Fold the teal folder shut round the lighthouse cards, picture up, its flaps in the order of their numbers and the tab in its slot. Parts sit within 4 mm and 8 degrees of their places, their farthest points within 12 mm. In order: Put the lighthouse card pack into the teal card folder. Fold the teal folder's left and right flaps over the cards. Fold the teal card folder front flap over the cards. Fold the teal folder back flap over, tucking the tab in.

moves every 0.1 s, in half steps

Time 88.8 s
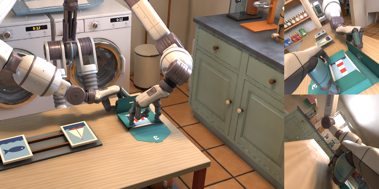C529 R488734641568574501565440547000t529554600i526559653m508554593e343646618 L508728611495599510592500539064t521500653i521384655m509446593e538692721

hold
L502518504i500502500
Ri500501500m501500500 Lt504499500
Li500503500
R503502500i500499500
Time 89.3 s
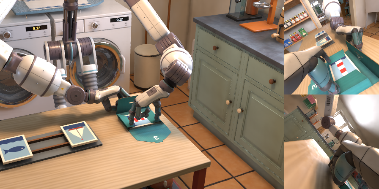C529 R488734641568574501565440547000t529554600i526560654m509555593e343646618 L508728611495599510592500539064t521499653i521384654m509446593e538692721

Ri500501500 Lt504499501
Ri500501500m499500500
Ri500499500 Li500504501
Ri500499500
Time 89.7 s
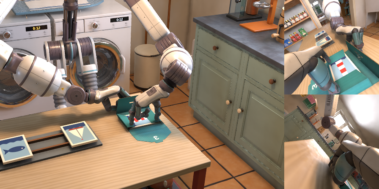C529 R488734642568574501565440547000t530555600i526560654m508554593e343646618 L508728611495599510592500539063t521499653i521385655m509446593e538692721

Ri500497499
R504502495i500498499
R505502494i500499500 Li500504500
R505502494i500498499
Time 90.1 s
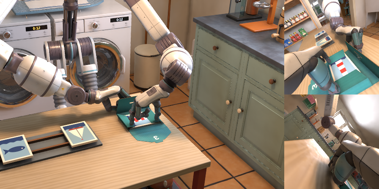C529 R488734641568574501565440547000t530555600i526559653m508554593e343646617 L508728611496599511592500539062t521499653i521387655m509446593e538692721

R504502493
R504502493m501500500
R504502493i500499500 Lt504499500
R504500493 Lt505499500
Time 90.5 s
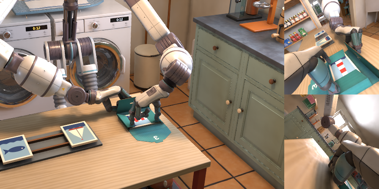C529 R489734640568574501565440547000t530555600i526557653m509555593e344646617 L508728611496599511592500539062t521499653i521387655m509446593e538692721

R505500491i500499500 Li501501500
R505498491i500502501
R505498491
R506496490i499503501m499500500 Li500500501
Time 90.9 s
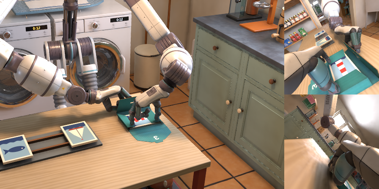C529 R489733640568574501565440547000t529554600i526558653m509555593e344645617 L508728611496599511592500539062t521499653i522387654m509446593e538692721

R506496490
R506494490
R506496490i499502501
R505498491
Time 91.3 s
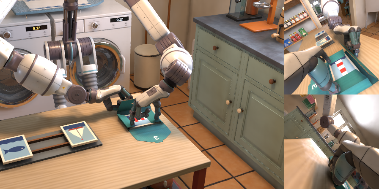C529 R489732639568574501565440547000t530554600i526559654m508554593e344644616 L508728612495599510592500539061t523498653i521386655m509446593e538692721

Li501500500
R504500495
Lt502500500
Li500499499
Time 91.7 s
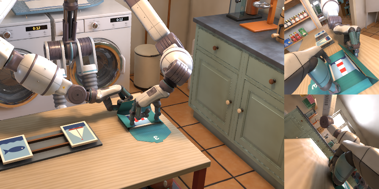C529 R489732639568574501565440547000t530554600i526559654m508554593e345643616 L508728611495599511592500539061t523498653i521386655m509446593e538692721

hold
R502502494 Lt501500501
R501500490 Lt501501501
R499498486
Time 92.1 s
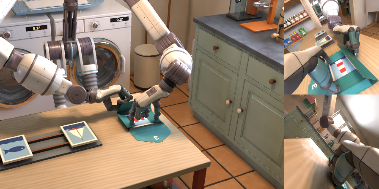C529 R489731638568574501565440547000t530554600i526560654m508554593e345643616 L508728612496599511592499539061t522498654i521385654m509446593e538692721

R497496482
R493498481
R490498478502502501500 Lt501502500i501500501
R488498477504504501500
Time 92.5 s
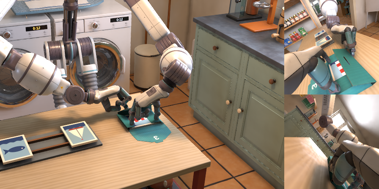C529 R488731635567574501565440546000t530554600i526561654m508554593e344641616 L508728612496599511592499539061t522498654i521385654m509446593e538692721

R490498475 Lt500503499
R490498478503504500500
R493496481504504501500i500499500
R493496486504506501500
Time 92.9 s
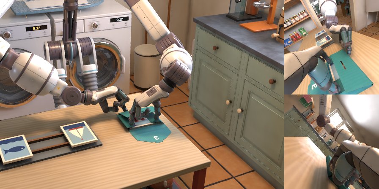C529 R486730632567574502566439543000t530554600i526561654m508554593e342640616 L508728612496599511592500540062t522498653i521385655m509446593e538692721

R498492487506506500500 Lt500503499
R499490489507506501500i500499500e493494499
R503490487507506501500e498492499 Lt500503500
R506494484506506500500 Li501501500
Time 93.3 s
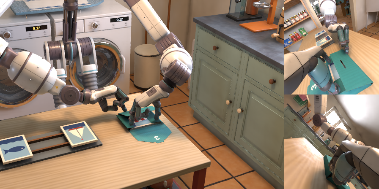C529 R485728629567574502568437537000t530554600i526560654m508554593e341639616 L508728611496599511592500540062t522499653i521385655m509446593e538692722

R507500485506506500500
R510502482504506501500
R511504478506506502500i500499500 L503514503
R514504475506506500500 L503512503
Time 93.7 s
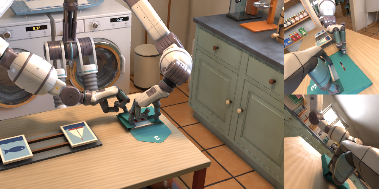C529 R487728626567575503570436532000t530554600i526560654m508554593e341639616 L508728612496599511592499540062t521499653i522386655m509446593e538692721

R512506476506504500500 L503510503
R511504481i500499500
R506502487502502501500i500498499
Ri500498499 Li500500499
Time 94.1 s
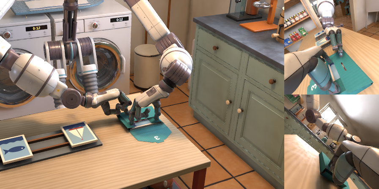C529 R489728622567574503571436529000t529554600i526560654m508554593e344639615 L508728612496599511592499539062t521498653i522386655m509446593e538692721

hold
Ri499500500 Li499500500
R501502498i500501500 Li499499500
Ri499500500
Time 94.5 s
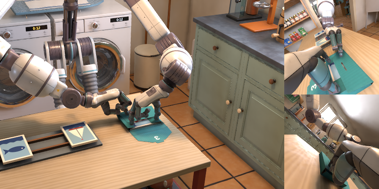C529 R488728622567574503571436529000t529554600i526559654m508554593e343640616 L508728612496599511592499539062t521498653i522386654m509446593e538692721

Ri500499500 Lt500504500
L502508501i499499500
L502498501t500508499i499495500
L504488501t501511499i500492500
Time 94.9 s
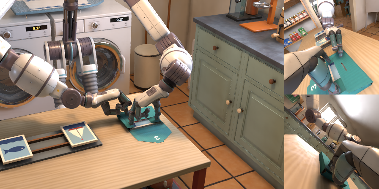C529 R489728622567574503571436529000t530555600i526560654m508554593e343640616 L508728612496599511592499539068t521503653i521383654m509446593e538692721

L504480498t501510499i500492500
L500476497t500502500i500497500
L497482497t500496500i501501500
R501502498i500499500 L495488496500498500500i501503500
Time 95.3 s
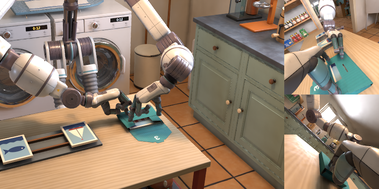C529 R489728622567574503571436529000t530555600i526560654m508554593e343639616 L508723611495599511592500539073t522506653i521379654m509446593e539690721

L489492491500494500500t500497500
R501500498 L479494485500490500500
L472498484500492500500
L469504484500496500500
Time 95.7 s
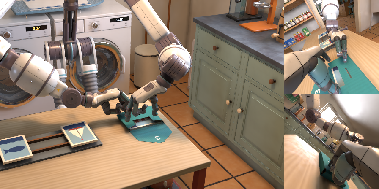C529 R489728622567575503571436529000t530554600i526560654m508554593e343639615 L503722609495599511590500544071t522504653i522380654m509446593e538691719

L471508485500498500500
L475514486
L484518491
L493522496
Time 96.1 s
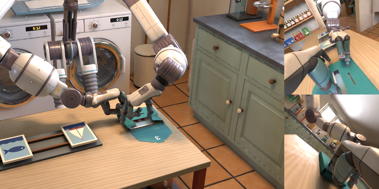C529 R489728622567574503571436529000t530554600i526560654m508554593e343639615 L499725606495599511589500545071t522504653i522380654m509446593e535692717

L497522500
L499522502
L500516500
hold
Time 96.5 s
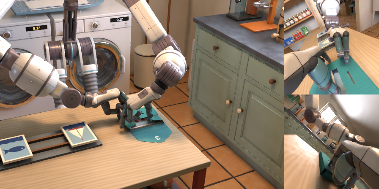C529 R489728622567575503571436529000t530554600i526560654m508554593e343639615 L499728606494599511589500545071t522504653i522380654m509446593e534693718

hold
hold
L503498497499502502500t500501500i500499500
L507496492497506503500t500505500i500496500
L509496489497508503500t500506500i500495500
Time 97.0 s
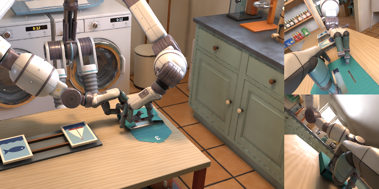C529 R489728622567574503571436529000t530554600i526560654m508554593e343639615 L500728605493599510590502542076t522508653i521377654m509446593e534693717

L509500489497510503500t500505500i500495499
L512504492496512502500
L515508492495512503500
L514510496495510503500i500497499
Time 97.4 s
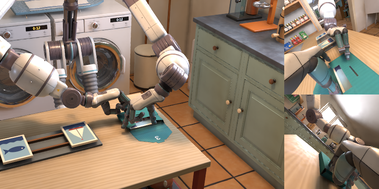C529 R489728622567574503571436529000t530554600i526560654m508554593e343639615 L502728603492599507594505535079t522511653i522378655m509446593e534691715

L510512498497508503500
L506514500
L503514500500502500500
hold
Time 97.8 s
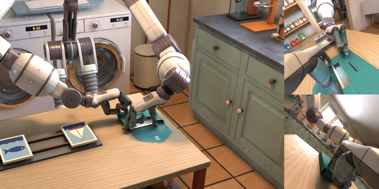C529 R489728622567575503571436529000t530554600i526560654m508554593e343639615 L503731603491599506594506532079t522511653i522376655m509446593e533691714

hold
Li500496499
Li500497499
Lt500497501i500501500
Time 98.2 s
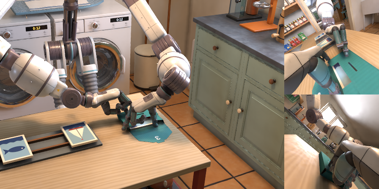C529 R489728622567574503571436529000t530554600i526560654m508554593e343639615 L503731603491599506594506532080t522511653i522375654m509446593e533691714

L502502501499500502500t500494501i500506501
L506502502498500506500t500490500i500508500
L510502503499500507500t500489500i500496499
L509502502499500507500t500489500
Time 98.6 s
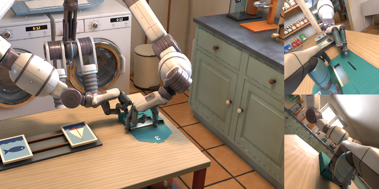C529 R489728622567574503571436529000t530554600i526560654m508554593e343639615 L504731604488599506594509532070t521504653i522379655m509446593e534691715

L507504501t500493501i500502500
L506506502t500485502i500518502m500500497
L506506502t500475502i501528502m500501496
L506508502t501473501i502525501
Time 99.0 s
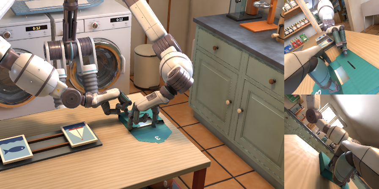C529 R489728622567574503571436529000t530554600i526560654m508554593e343639615 L505730604488599505594510532049t521490655i522394657m509446590e534691715

L506508502t501479500i501517500m500500496
L509510502t501492499i501509499m500500496
L510508503t500500499i500506498m500500496
L510508503t499506499i500502498m500500496
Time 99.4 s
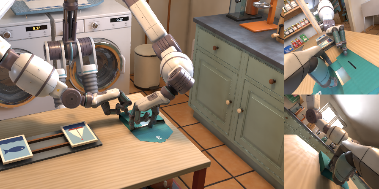C529 R489728622567574503571435529000t530554600i526560654m508554593e343639615 L506730604487599505594511532035t522478654i522398656m509446585e534691715

Lt499510500i500497499m500499497
Lt499503499i500503499m500499499
hold
Lt500502499m500499500
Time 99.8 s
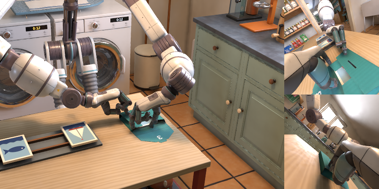C529 R489728622567574503571435529000t530554600i526560654m508554593e343639615 L506731604487599505594511532038t522480653i521398655m509445583e534691716

Lt500503500i500502500
Lt499502501i499494500
Lt497502501i498490499
Lt496503501i498486498m500501500
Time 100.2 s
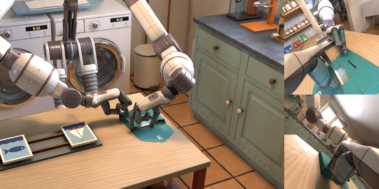C529 R489728622567574503571436529000t530554600i526560654m508554593e343639615 L506730604487599505594511532042t521480653i520390654m509445583e534691716

Lt494505501i498487498
Lt492506500i499494500
Ri500498499 L503508500499500502500t492507499i500501501
Lt494507499i501502502
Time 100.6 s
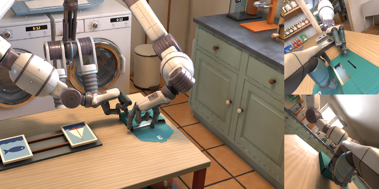C529 R489728622567574503571435529000t529554600i526560654m508554593e343639615 L506730605487599505594511532048t517483653i519383654m509446583e535691716

Lt495505498i500500501
Ri500500499 Lt496504498i500498500
Lt497503498i500497499
Lt499499499i500497500
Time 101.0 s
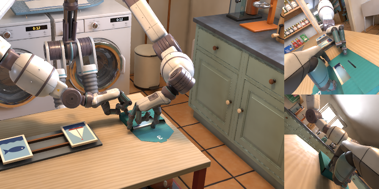C529 R489728622567574503571436529000t529554600i526559653m508554593e343639615 L507731604487599505594511532050t516484651i519381654m509446583e535691716

Ri500501500 Lt500494500
Lt502489500
Lt504486501
Ri500502500 L497500497501496498500t505486501
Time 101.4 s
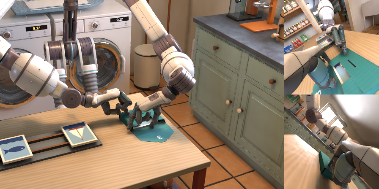C529 R489728622567575503571436529000t529554600i526559653m508554593e343639615 L507731604487599505594511532041t518474652i519379654m509446583e535691716

Ri499503500 L497492495503490497500t505491501
L498488493502484494500t503503501i502500500
Ri499503500 L500488494502480491500t500511501i506499500
Ri499504501 L498494499505474491500t499512501i507499500
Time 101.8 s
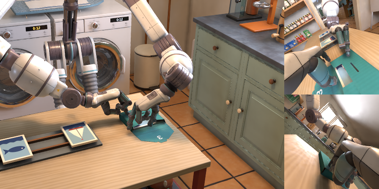C529 R489728622567574503571436529000t529554600i526560654m508554593e343639615 L507729603492600506590505544043t521475653i523379654m509446583e535692717

L500496500505468491500t499508500i507499500
Ri499504501 L503498503505460491500t500504500i505499500
L505496504503454490500
L505500507505454488500
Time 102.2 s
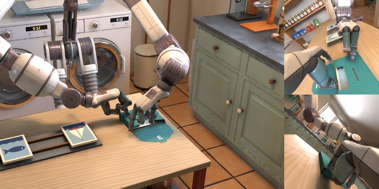C529 R489728622567574503571436529000t529554600i526561654m508554593e343639615 L508728604497600508573497568049t521481653i529378655m509446583e536694723

Ri499504501 L505502507505458488500
L505508507503466490500
L505512504504476493500
Ri499503500 L503514503504486495500i501500500
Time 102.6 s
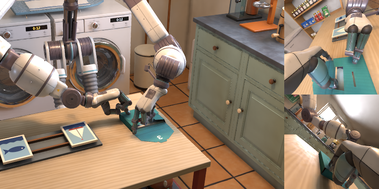C529 R489728622567574503571436529000t530554600i525562654m508554593e343639615 L509729605501599511556490583049t521481653i529378655m509446583e537696728

L502514501503492497500
L502510501
Ri499504501
L502504501500500500500i499499500
hold
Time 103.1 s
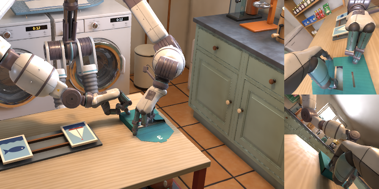C529 R489728622567574503571436529000t530554600i525562654m508554593e343639615 L509731605501599512553489584049t521481653i530377655m509446583e536697728

Lt501501499
L500500500i499500500
L500494500t501502499
Ri499503500 L506492500501498498500t500501500
L513494500t499500500
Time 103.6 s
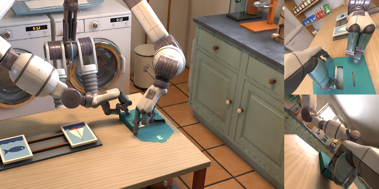C529 R489728622567575503571436529000t530554600i525562654m508554593e343639615 L510730605502599512553488584051t522483652i529377655m509446583e537697728

L513498500503498500500t499499501
L510500501503498500500i501500500
L504504501
L503508503t500499501
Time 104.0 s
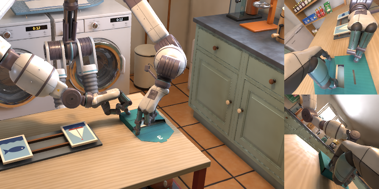C529 R489728622567574503571436529000t530554600i525562654m508554593e343639615 L511730606502599514552487585049t521481653i530377655m509446583e537696728

L502508501
Ri499504501 Lt501500500
Lt500501499i500501500
Li499501500
Ri499503500 Lt497513499i499502500
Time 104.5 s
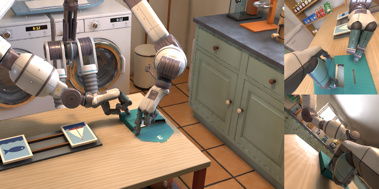C529 R489728622567575503571436529000t530554600i525562654m508554593e343639615 L511730606502599513552488585049t522481653i530377654m509446583e537696728

L500504500t497509502
Lt498505502
Lt498498503i499501501
Lt498500501i499502501
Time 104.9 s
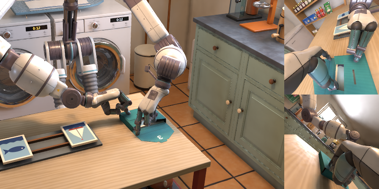C529 R489728622567574503571436529000t530554600i525562654m508554593e343639615 L511730606501599513552488585056t519489655i530378655m509446583e537696728

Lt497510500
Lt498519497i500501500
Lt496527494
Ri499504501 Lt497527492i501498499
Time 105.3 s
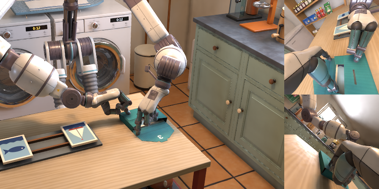C529 R489728622567574503571435529000t530554600i525562654m508554593e343639615 L511730605501599513552488585067t516501654i529380655m509446583e537696728

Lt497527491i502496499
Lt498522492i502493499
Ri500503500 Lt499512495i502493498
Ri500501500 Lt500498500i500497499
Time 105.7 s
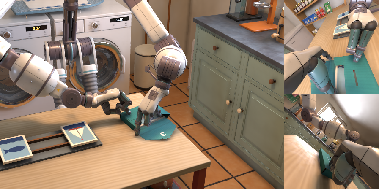C529 R489728622567574503571435529000t530555600i525564655m508554593e343639615 L511731606501599513552488585092t515522648i531374654m509446583e537697728

Lt499496501i499501500
Lt498491503i498505501
R500502500 Lt502491504i499504501
Li499506502
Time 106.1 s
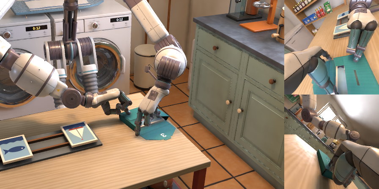C529 R489728622567574503571436529000t530555600i525562654m508554593e343639615 L511730606502599513552488585084t514515650i530376654m509446583e537696728

Lt502496502i499506502
Lt499497501i499506502
Li500505501
Li501502500
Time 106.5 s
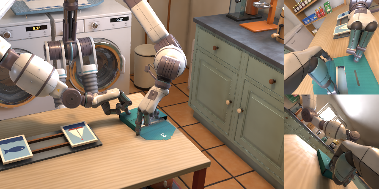C529 R489728622567574503571436529000t530554600i526562654m508554593e343639615 L511730606502599513552488585076t515510652i529380656m509446583e537696728

Li501496499
L500502500500500500500i502494498
L497500497496500502500i501494498
L492496493492500503500i501494498
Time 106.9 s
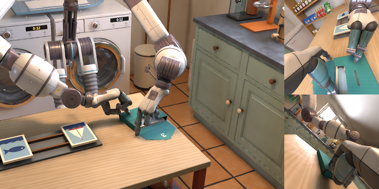C529 R489728622567575503571436529000t530554600i526562654m508554593e343639615 L511730605501599512552489585078t515509653i531375654m509446583e537697728

L491494492490500505500i499500500
L491494489490500505500i499503501
L489496488492500506500i499505501
L488496487492500506500
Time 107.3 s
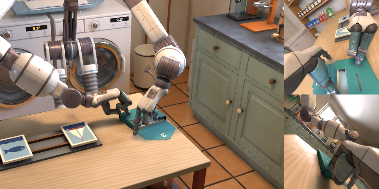C529 R489728622567574503571436529000t530554600i526562654m508554593e343639615 L509729603497600506552496585078t514509652i530376654m509446583e536698730

L488496487490498505500
Ri499503500 L488496487492498503500
L485498487493500505500
L486498488495500503500
